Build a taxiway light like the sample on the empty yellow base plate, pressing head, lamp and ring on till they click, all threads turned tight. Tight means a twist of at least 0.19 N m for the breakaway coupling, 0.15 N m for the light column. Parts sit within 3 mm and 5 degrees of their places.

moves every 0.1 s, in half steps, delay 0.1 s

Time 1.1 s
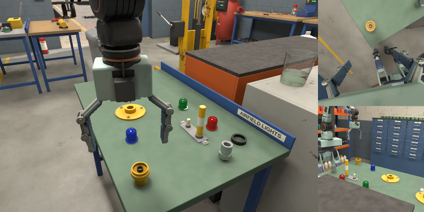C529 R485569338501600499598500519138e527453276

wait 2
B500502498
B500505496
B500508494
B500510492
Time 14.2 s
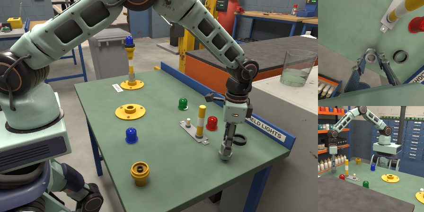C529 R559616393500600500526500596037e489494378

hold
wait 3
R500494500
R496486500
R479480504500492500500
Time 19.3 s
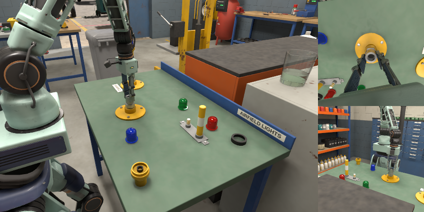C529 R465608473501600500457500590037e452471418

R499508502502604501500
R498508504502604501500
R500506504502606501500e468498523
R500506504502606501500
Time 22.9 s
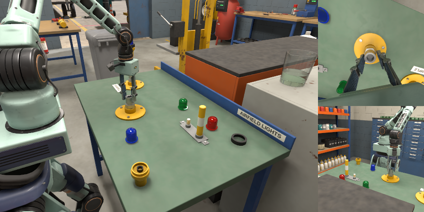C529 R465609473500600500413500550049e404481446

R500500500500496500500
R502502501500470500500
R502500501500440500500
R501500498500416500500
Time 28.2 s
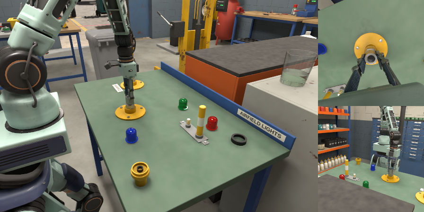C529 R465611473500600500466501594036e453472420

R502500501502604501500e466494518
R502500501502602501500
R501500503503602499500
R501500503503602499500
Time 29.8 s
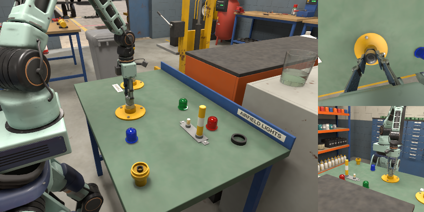C529 R465611473500600499533499406036e427472435

R501502503502602501500e467512520
R501502503502602501500
R501502503502602501500
R501502503502602501500
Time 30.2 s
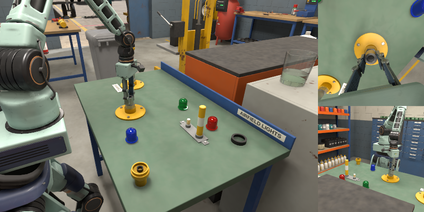C529 R465612473500600499457499410036e420475439

R499502502500602500500
R499502502500602500500
R499502502500602500500e462522522
R499502502500602500500
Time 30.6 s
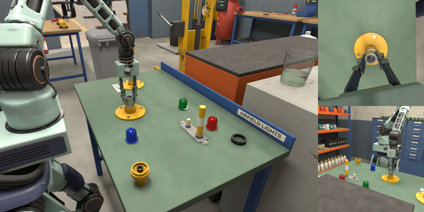C529 R465612473500600500406500467036e413478443

R499502502500600500500
R497502501500582500500
R497502501500560500500
R497502501502534501500
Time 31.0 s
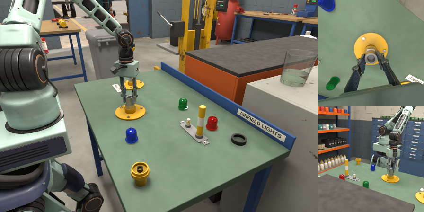C529 R465612473500600500407500537036e406482447

hold
hold
R497502501499498502512
hold
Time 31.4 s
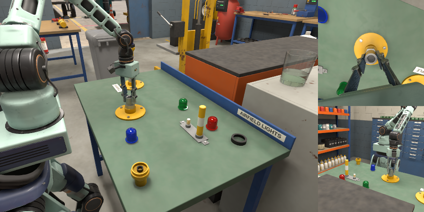C529 R465612473501600500414500551036e404483447

R497502501
hold
R500500500500494500500
R501500498500470500500
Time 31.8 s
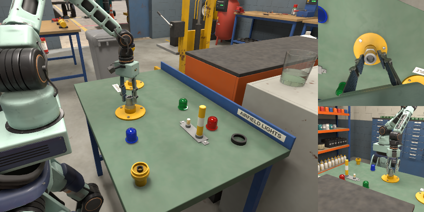C529 R465612473500600500414500550049e404483447

R501500498500440500500
R501500498500414500500e524482486
R500500500501400498500
R500500500501394498500
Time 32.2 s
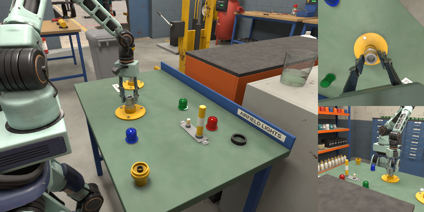C529 R465612473500600500401500511049e408481445

R502498501500394500500
R502498501500394500500
R500500500500394500500
R498500499500394500500
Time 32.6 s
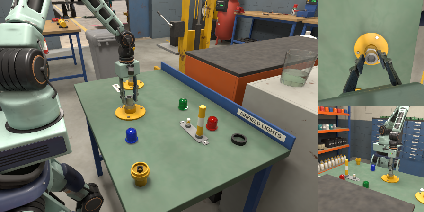C529 R465612473500600500424500435049e416476441

R500500500501392498500
R500500500501392498500
R501500498498394499500e526492485
R502500501498394499500
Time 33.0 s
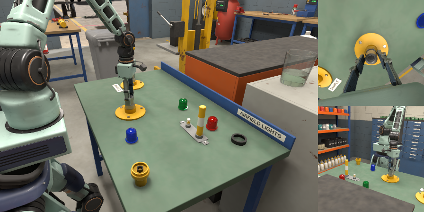C529 R465612473500600500496500400049e424473436

R502500501500394500500
R501500498500392500500
R501500498500392500500
R500500500501394498500
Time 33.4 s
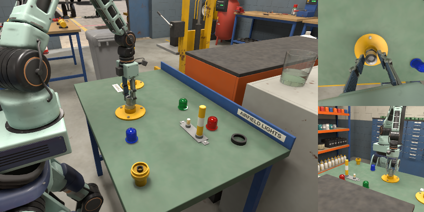C529 R465612473500600500570500429049e431472433

R500500500501394498500
R500500500498394499500
R500500500498392499500e524500485
R500500500500394500500
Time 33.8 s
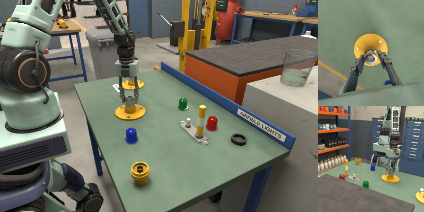C529 R465612473500600500600500503049e438471429

R500500500500394500500
R501500498500392500500
R500500500498392499500
R500500500499394497500
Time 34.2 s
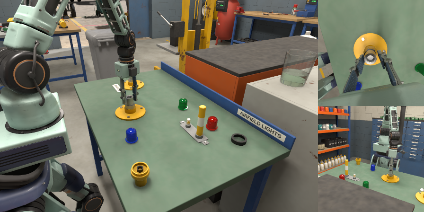C529 R465612473500600500566500575049e444471425

R500500500500394500500
R501500498500392500500
R503500499500394500500e527506483
R500500500500394500500
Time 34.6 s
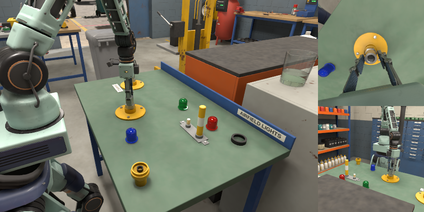C529 R465612473500600500490500599049e452472421

R499500502500396500500
R501500498500412500500
R500500500500434500500
R498502499500458500500
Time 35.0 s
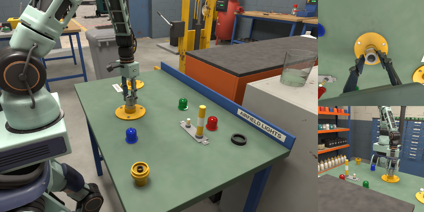C529 R465612473500600500424500565049e458474417

R500502500500478500500
R500500500
hold
hold
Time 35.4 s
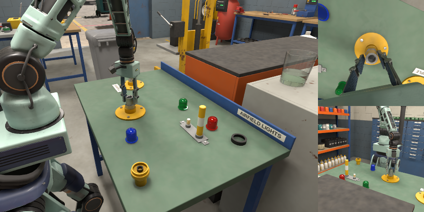C529 R465612473500600500412500547049e460475416

R500500500500500500460
R500500500500500500460
R500500500500500500460
R503500497501500498462
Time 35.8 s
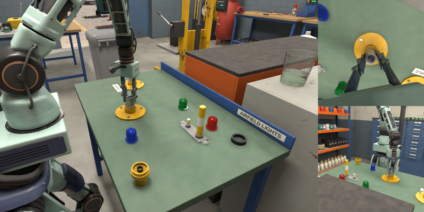C529 R465612473500600500412499547037e460475416

hold
R503500497498500499500
hold
hold
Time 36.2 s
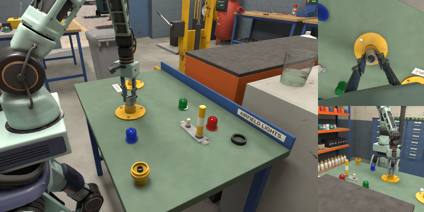C529 R465612473500600501412499547037e460475416

R503500497498524499500
R503500497500552500500
R503500499500578500500
R503500499500596500500
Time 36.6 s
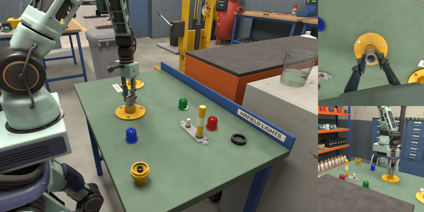C529 R465612473500600500427500568036e458474417

R503500499500606500500
R503500499500606500500
R502500501502604501500
R502500501502606501500e466492522
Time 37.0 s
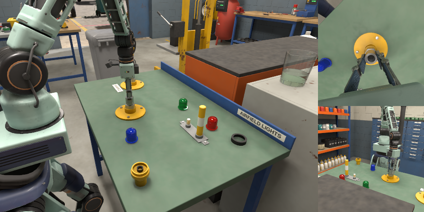C529 R465612473500600500497500600036e452472421

R502500501502604501500
R501500503502604501500
R501500503502606501500
R501500503502604501500
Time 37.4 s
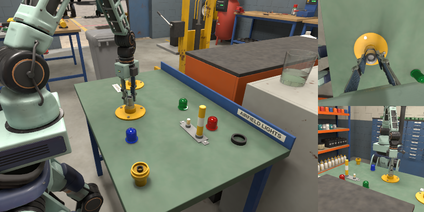C529 R465612473500600499577501564036e443471426

R501500503502604501500
R501500503500604500500
R502500505500604500500
R502500505500604500500e464504521
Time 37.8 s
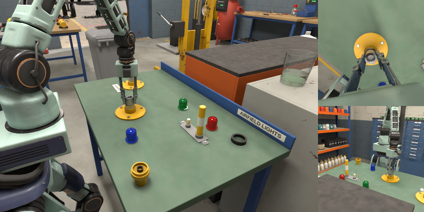C529 R465612473500600499600500500036e438471428

R502500505502606501500
R503500503502606501500
R503500503502604501500
R503500503502604501500
